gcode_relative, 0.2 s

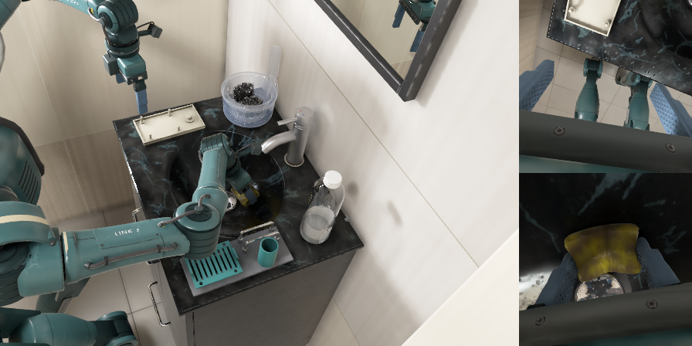R 603 -90 749, 36 -14 -92, 4 -99 16, 65. L 409 132 1011, 0 0 -100, 0 -100 0, 110. Base. Camera 138 -679 1758, 41 48 -78, 82 -56 9

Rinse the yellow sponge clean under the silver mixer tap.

T1 G91 G1 X-8.6 Y5.7 Z18.6 A1.6 B0.8 C-0.4 S62.7
